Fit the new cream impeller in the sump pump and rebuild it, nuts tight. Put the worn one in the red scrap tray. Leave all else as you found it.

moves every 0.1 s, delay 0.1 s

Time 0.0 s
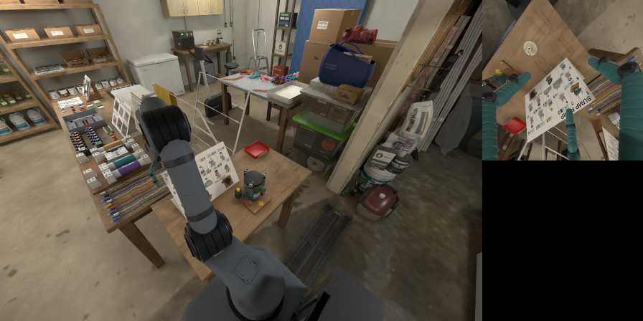C542 R425643383500600501428500431128e457552335 E456542

hold
B500498500
B500493500
B500487500
B500479500
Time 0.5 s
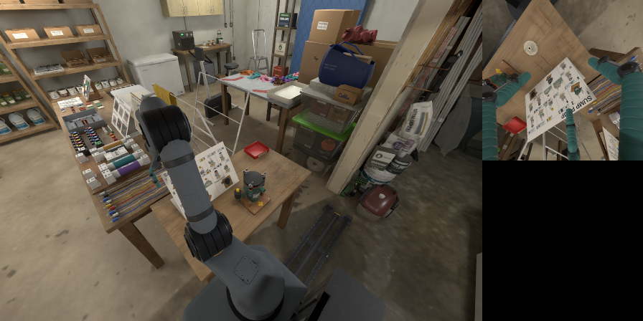C542 R425643383500600501428500431128e457552335 E456542

B500472500
B500466500
B500460500
B500455500
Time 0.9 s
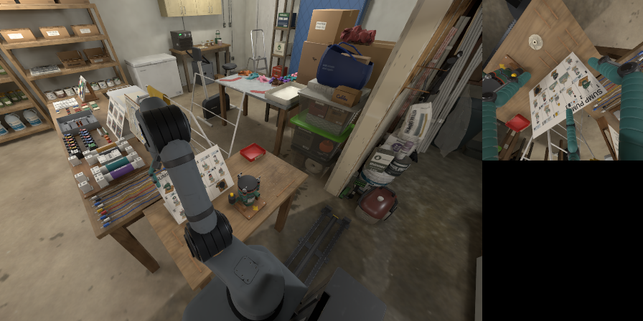C542 R425643383500600501428500431128e455552334 E456542

B501449500
B501444500
B500440500
B500436501
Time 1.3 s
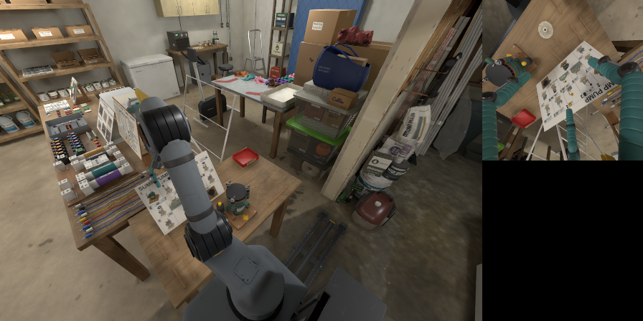C542 R425643383500600501428500431128e455552333 E456542

B500434501
B500431500
B500428500
B500427500
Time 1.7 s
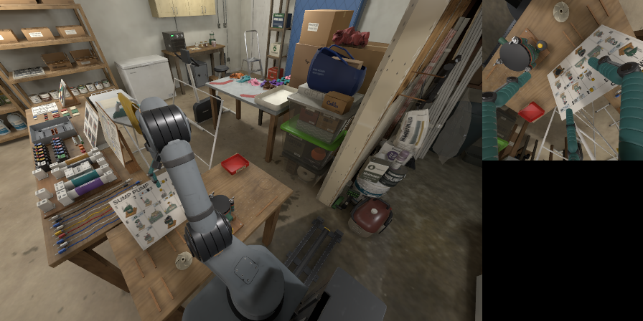C542 R425643383500600501428500431128e454552333 E456542

B500426500
B501427500
B501427500
B500427500
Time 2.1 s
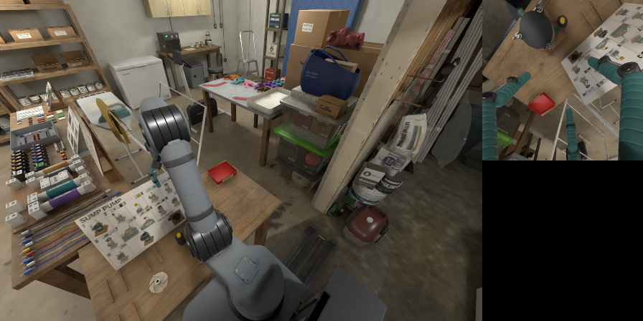C542 R425643383500600501428500431128e454552333 E456542

B500430500
B500433500
B500437500
B500440501
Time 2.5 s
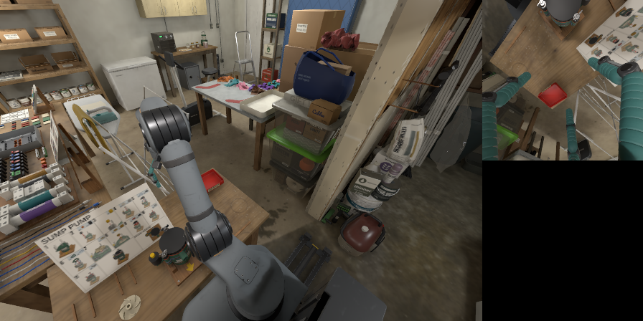C542 R425643383499600500428500431128e454552333 E456542

B500444501
B500448500
B500454500
B500460500
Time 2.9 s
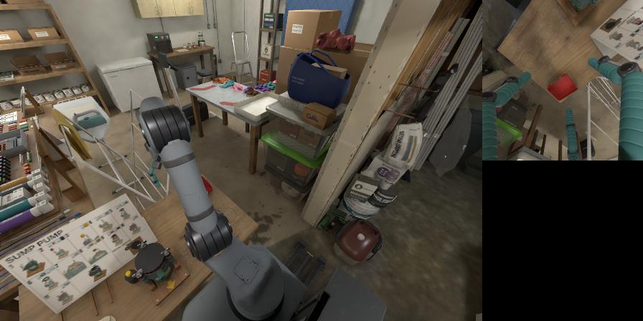C542 R425643383500600500428500431128e454552333 E456542

B500465500
B500471500
B500479500
B500486500
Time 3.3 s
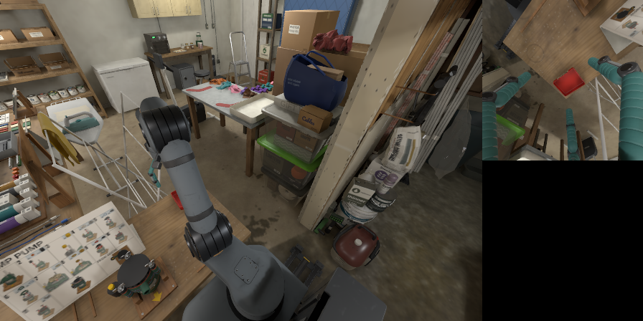C542 R425643383499600500428500431128e455552334 E456542

B500492500
hold
hold
hold
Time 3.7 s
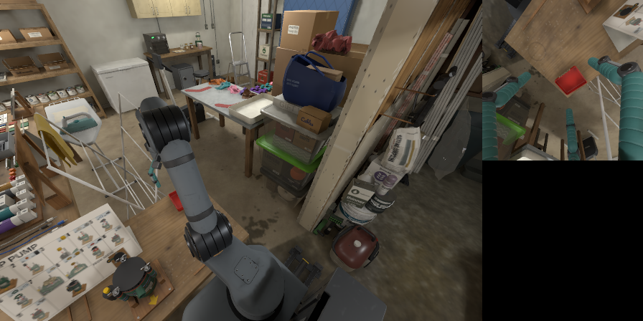C542 R425643383500600501428500431128e457552335 E456542

E507502
E529507
E561516
E595524
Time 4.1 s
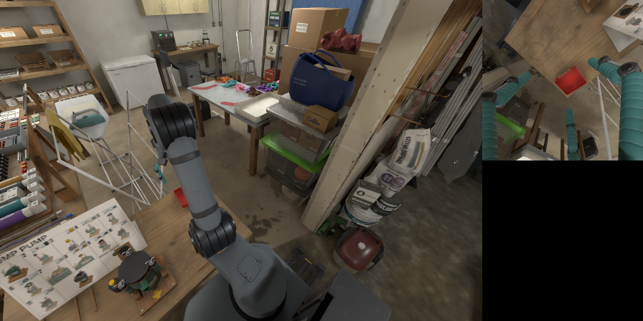C543 R435643387500600501424500435128e463552338 E459543

E623532
E639535
E640536
E627532
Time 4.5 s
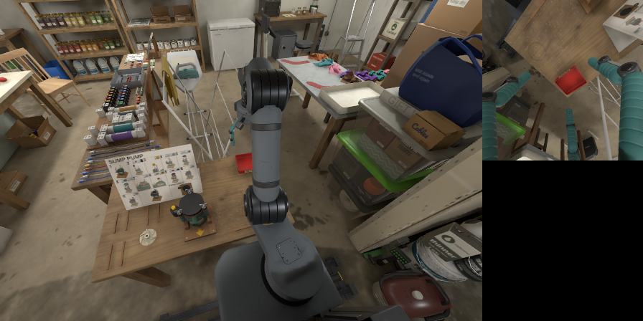C551 R519640399500600501402500481128e520550342 E489551

E602526
E567517
hold
hold
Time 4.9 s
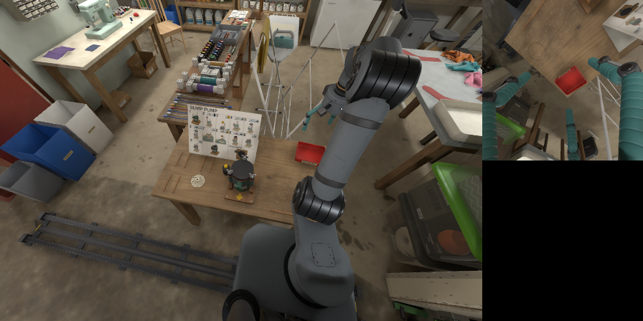C557 R585639377500600501403500523128e563548325 E513557

hold
hold
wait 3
R499500501
R494502503500501500500
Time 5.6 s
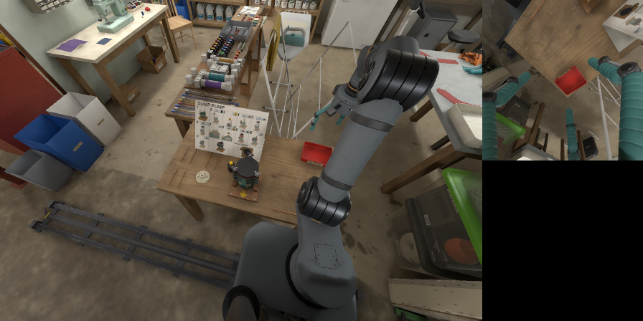C557 R589639375500600501403500525128e565548323 E515557

R486504505500502500500
R477506508500504500500e493500504
R468508510500505500500e491500505
R461510511500506500500e487501506
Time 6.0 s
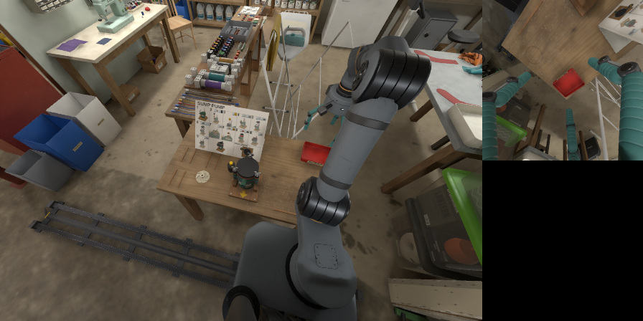C557 R582641378500600500404500530128e563548325 E515557

R453512510500508500500e484501506
R446513508500509500500e482501506
R441513504500509500500e479501504
R437514499500509500500e477501502
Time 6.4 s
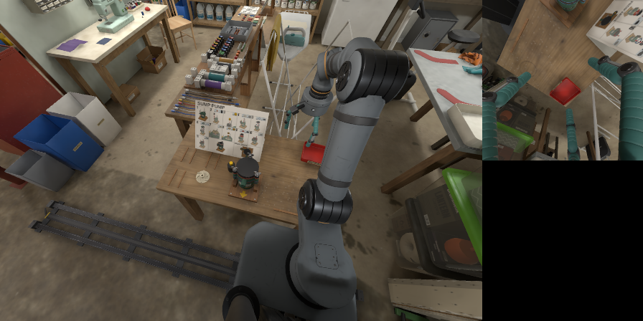C557 R561646382501600500409501541128e556548328 E515557

R438515493501510501500e477501500
R438515487501510501500e476500497
R440514482500510501500e477501496
R444513478500510501500e478501495
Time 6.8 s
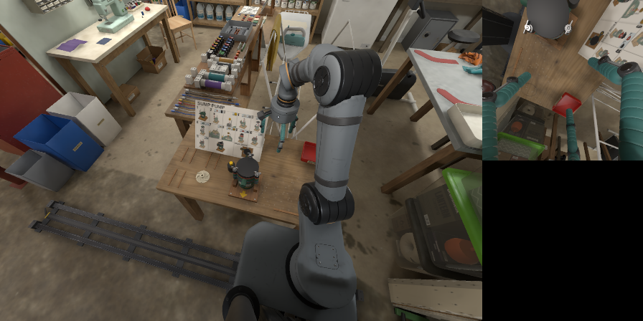C557 R534652378501600500416501554128e545549328 E515557

R450512476500510501500e480501493
R457511475500508501500e483501492
R464509476500507501500e486501492
R472507478500506501500e489500492
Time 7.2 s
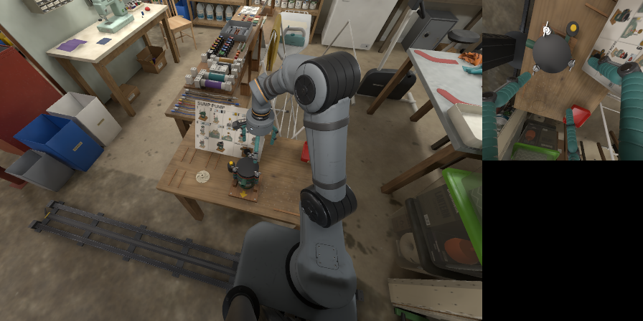C557 R513658368501600500424501564128e536550326 E515557

R479506483500505501500e492500494
R486504488500503501500
R493502493
hold
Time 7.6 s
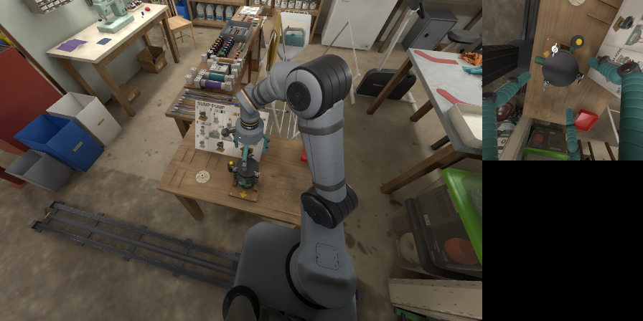C557 R505660361501600500428500569128e532550323 E515557

hold
hold
hold
R501501499500504500460
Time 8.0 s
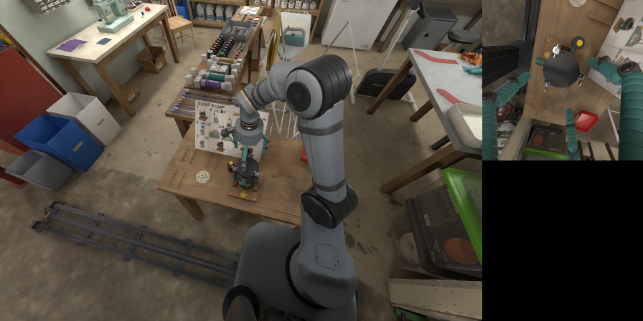C557 R505660361500600500428500569128e531550323 E515557

R503502497500508500460
R505502494500513500460
R507503492500518500460
R508503491500521500460
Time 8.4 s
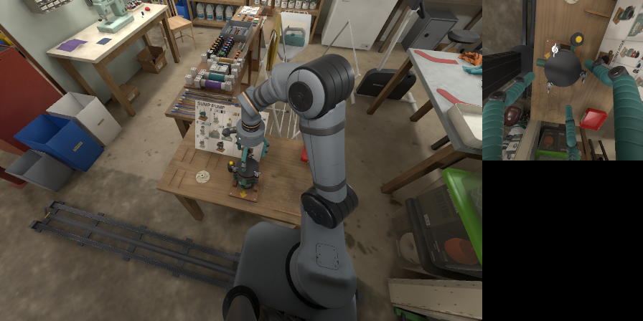C557 R506661359500600500439500579110e532549322 E515557

R509504491500523500460
R509504491500523500460
R509504491500523500460
R509504490500523500466
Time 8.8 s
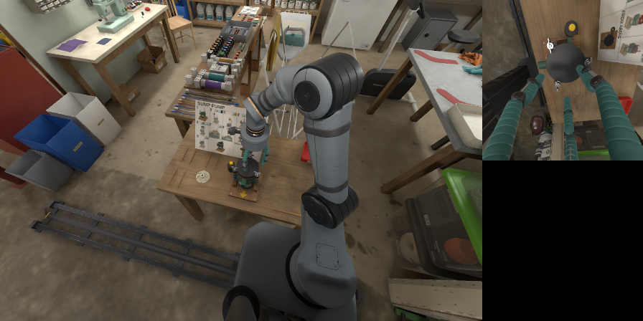C557 R510663355500600500469500595074e534548320 E515557

R509504490500522500500
R508503490499522499500
R508504491499522499500
R507509492500519500500
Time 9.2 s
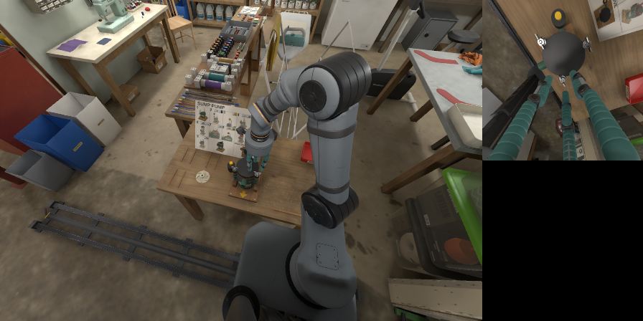C557 R513664351500600500502500600045e535547319 E515557

R506514494500515500500
R504519496500509500500
R502522498
R500519500
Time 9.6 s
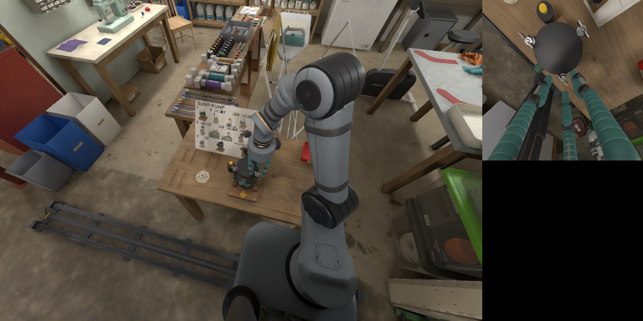C557 R516671349500600500521500598045e534548321 E515557

R500512500500500500460
R500506500500500500460
R500502500500500500460
R500500500500500500461
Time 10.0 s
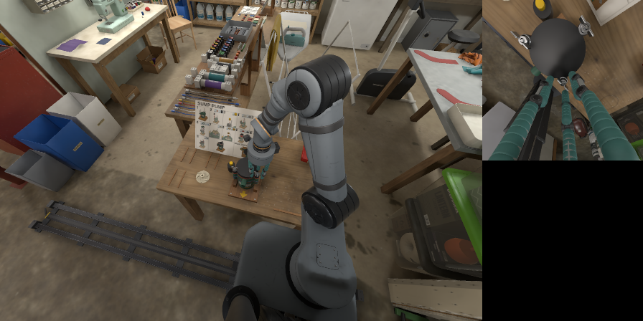C557 R516676349500600500521500598036e532551325 E515557

hold
hold
hold
hold
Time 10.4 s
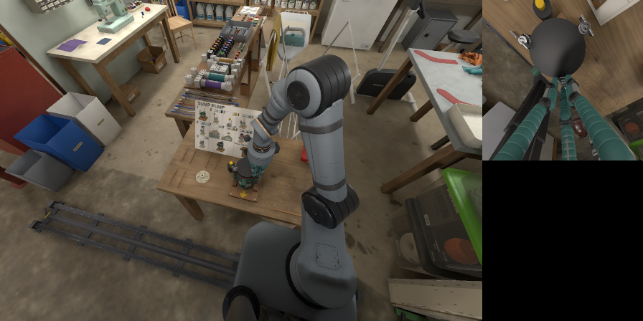C557 R516676349500600500521500598017e532551325 E515557

hold
hold
hold
hold
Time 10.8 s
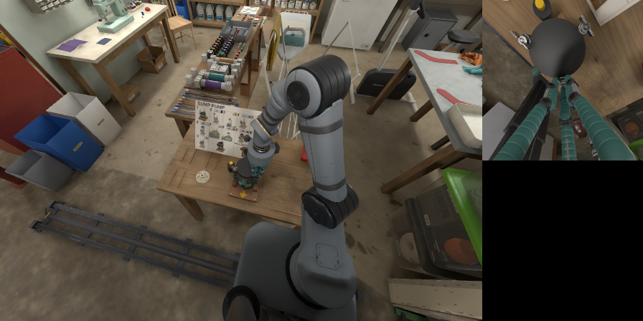C557 R516676349500600500521500598016e532551325 E515557

R500499500500477500500
R500499500499454500500
R500499500499445501500
R500499500499445501500
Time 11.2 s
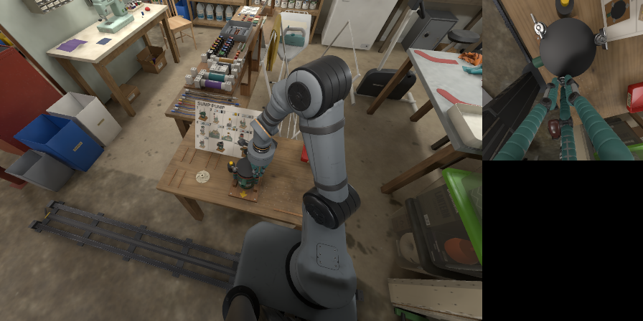C557 R516676349500600500478500598015e532551324 E515557

R500499500499445501500
R500499500499445500500
R500499500499445500500
R500499500499445500500
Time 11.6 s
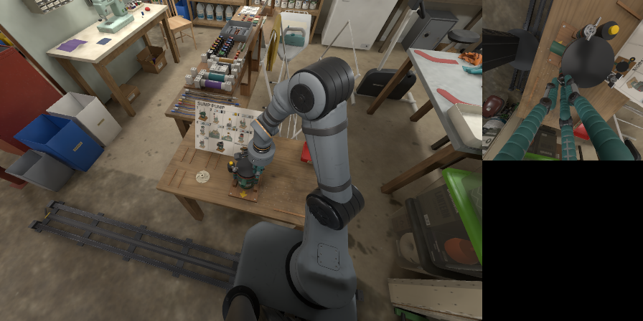C557 R516676349500600501414500551015e533551324 E515557

R500499500498445500500
R500499500498444500500
R500499500499445500500
R500499500499444500500
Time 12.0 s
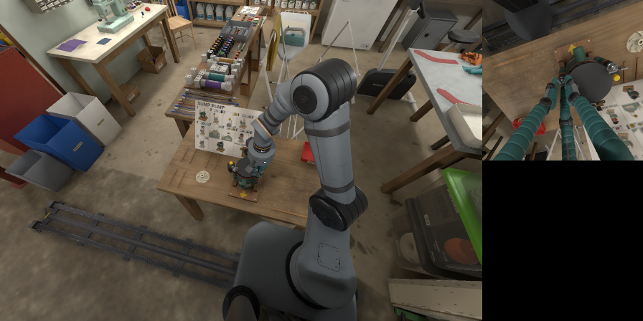C557 R516676349499600500404499471015e535552323 E515557

R499499500499444500500
R499499500500445500500
R499499500500445500500
R499499500500445500500
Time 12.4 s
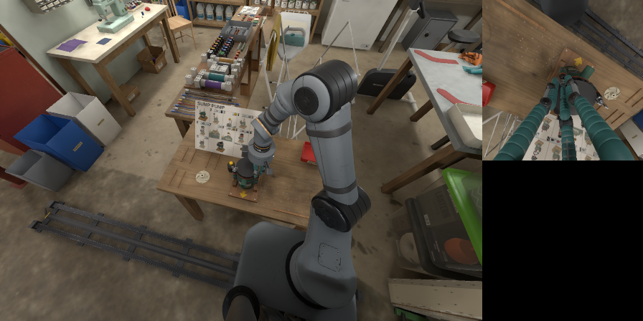C557 R516676349499600500456499410015e535552323 E515557

R499499500500444500500
R499499500500444500500
R500499500500445500500
R500499500500444501500
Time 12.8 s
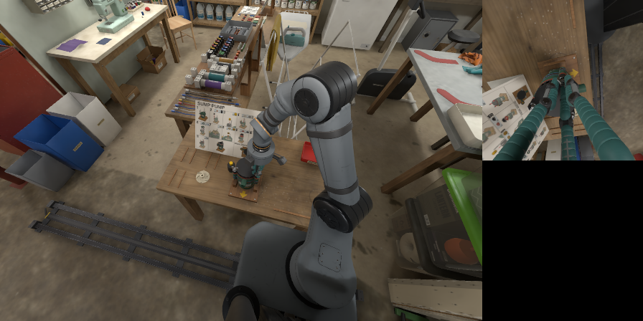C557 R516676349500600500535500406015e535553323 E515557

R500499500500444501500
R500499500500445501500
R500499500499445501500
R500499500499449501529
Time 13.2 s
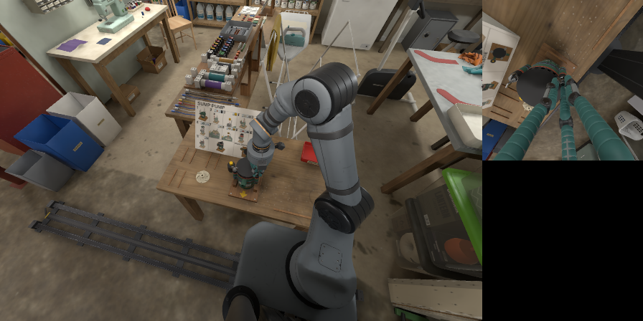C557 R516676349501600500593500463015e536553323 E515557

R500499500499468501500
R500500500499488501500
R500500499500498500500
R500500500
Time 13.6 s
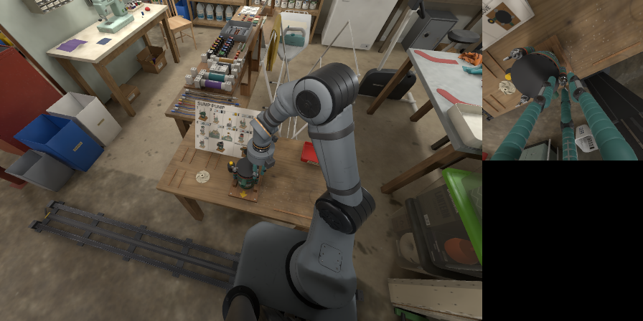C557 R515676349500600499600500502035e536553323 E515557

hold
R500500500500504500500
R501500500500524500500
R501499500500546500500
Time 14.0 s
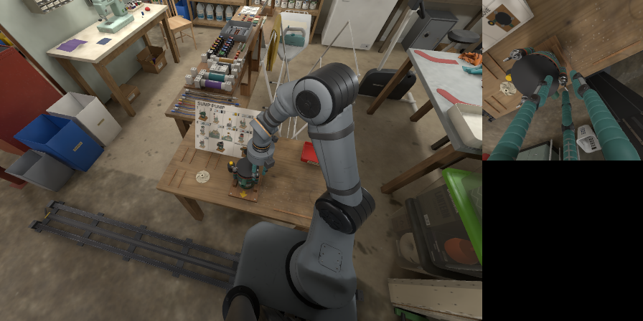C557 R515675349500600500600500495045e536553322 E515557

R501499500500557500500
R500500499500558499500
R500500499500559499500
R500500500500558500500e503502499
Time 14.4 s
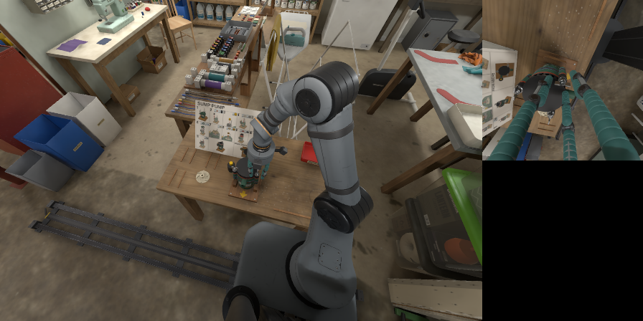C557 R516675349500600500564500423045e536553323 E515557

R500500500500559500500
R501500500500559499500
R500500500500558499500
R499500500500558500500
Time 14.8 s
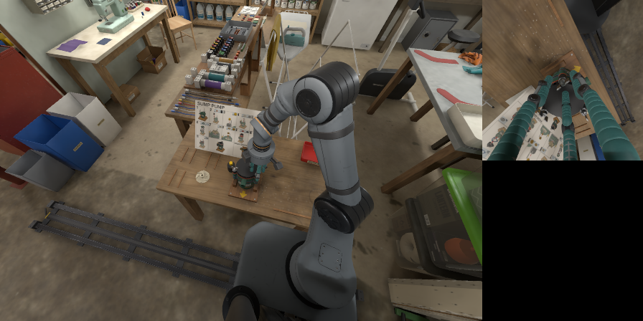C557 R516675349500600499482499402045e536553323 E515557

R499500500501558500500
R500500500501558499500
R500500500500559499500
R500500500500559500500
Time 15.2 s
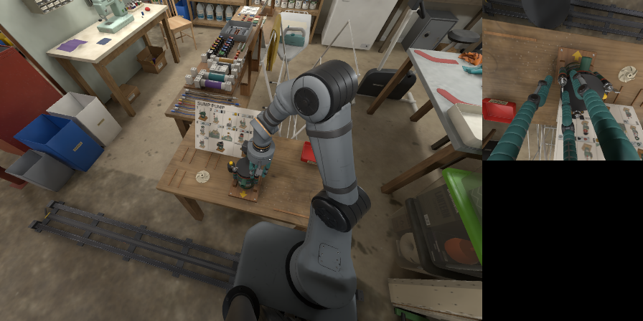C557 R516675349500600500413500451045e535552323 E515557

R500500500500558500500
R500500500501559499500
R500500500501558499500
R500500500500558499500
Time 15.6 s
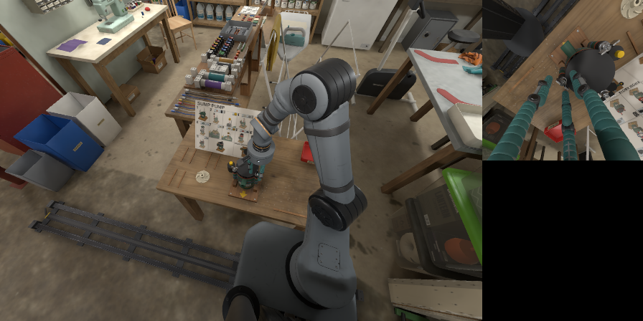C557 R515675349500600500406500535045e534552323 E515557

R500500500500559500500
R500500500501558500500
R500500500501558499500
R500500500500558499500
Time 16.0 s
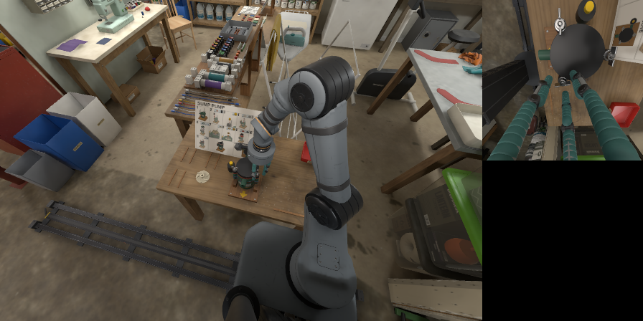C557 R516675349500600500466500594045e533551324 E515557

R500500500500559499500
R501500500500554499460
R501500500500534500460
R500500500500512500460
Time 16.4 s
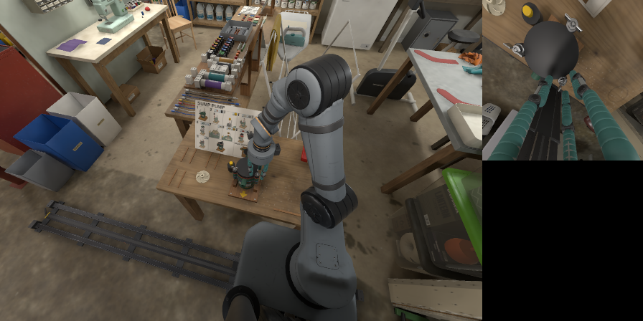C557 R516675349500600499545501589040e532550324 E515557

R500500500500502500463
hold
hold
hold
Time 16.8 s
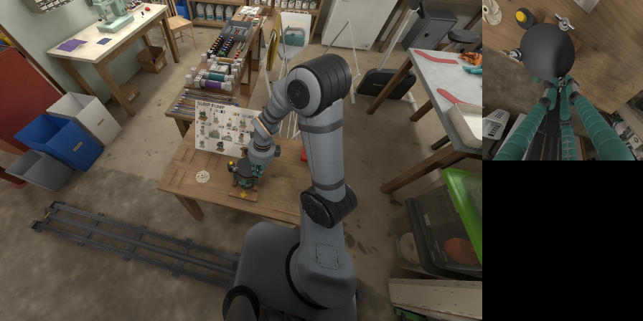C557 R516675349500600499549501587017e532550325 E515557

hold
hold
hold
hold
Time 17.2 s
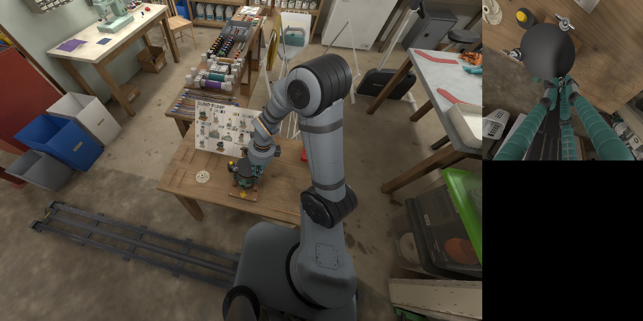C557 R516675349500600499549501587016e532550325 E515557

hold
R500499500500476500500
R500499500500451500500
R500499501500441500500
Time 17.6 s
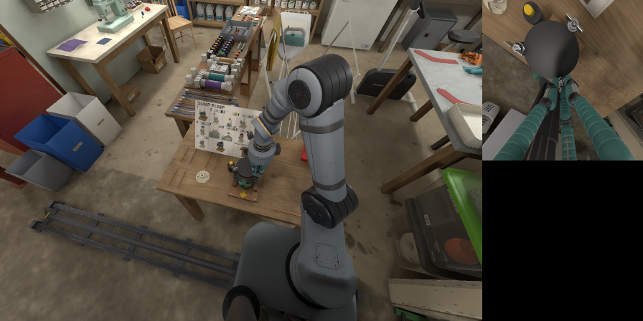C557 R516675349500600499527501596015e532550324 E515557

R499499500500441500500
R499499500500442501500
R499499500500442501500
R499499500500441501500
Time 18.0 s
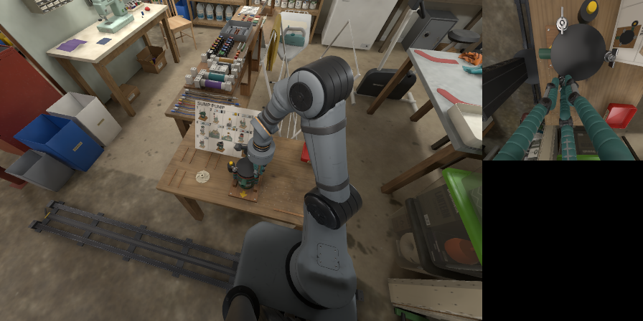C557 R516675349500600499444501583015e533551324 E515557

R499499500500441501500
R499499500500441501500
R499499500500442502500
R499499500499442502500
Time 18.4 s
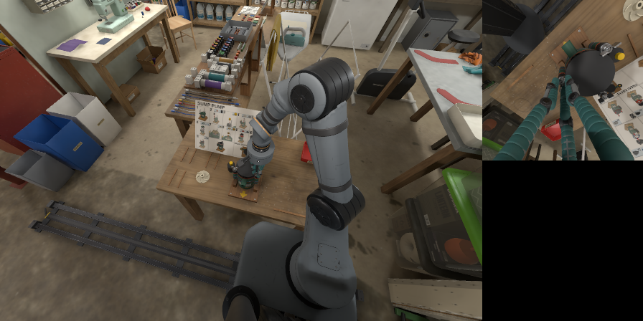C557 R516675349501600500400501510015e533552323 E515557

R499499500499441501500
R500499499499442501500
R500499499499441501500
R500499499499441501500
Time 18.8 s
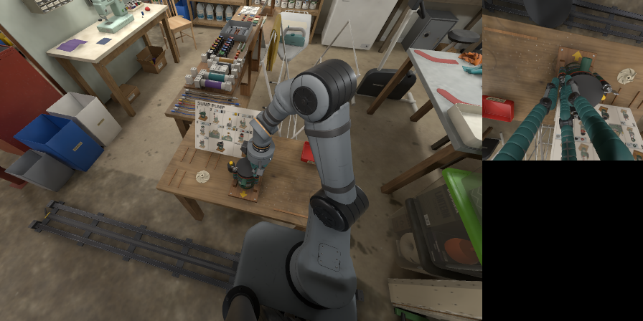C557 R516675349500600500428500430015e535552323 E515557

R500499499499441501500
R500499499499442501500
R500500499499441501500
R500500499499441500500
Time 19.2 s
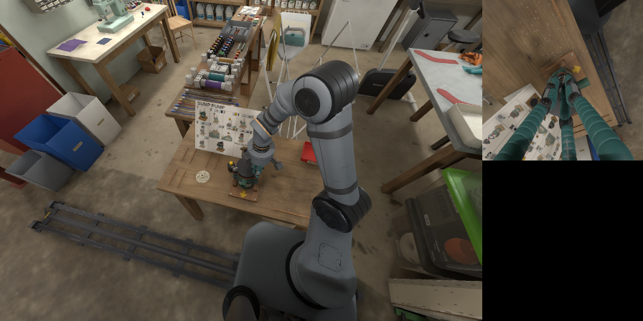C557 R515675349500600501508501400015e535552322 E515557

R501500500499441500500
R501500500499442500500
R501500500499442500500
R501500500499441500500
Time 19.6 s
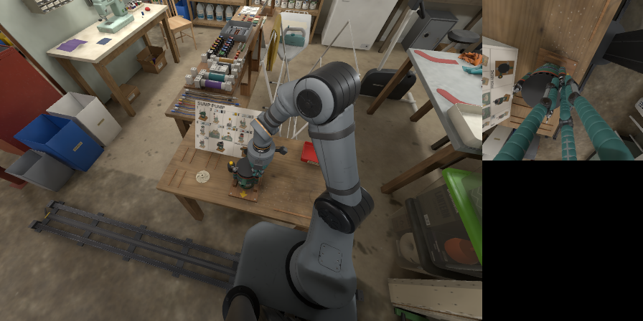C557 R516675349500600501581501442015e536552322 E515557

R501500500499445500529
R500500500499465500500
R500500501499487500500
R500500501
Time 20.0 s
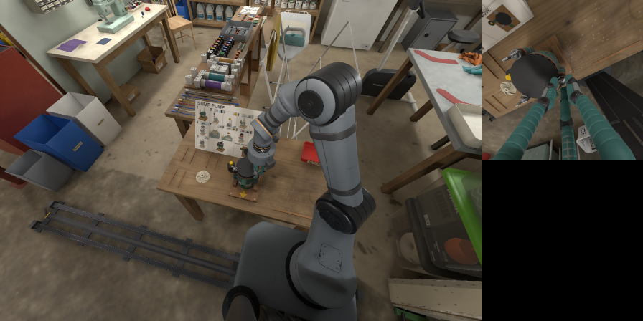C557 R516675349500600500600500501025e537553322 E515557

hold
hold
R500500499500504500500
R500500500500524500500
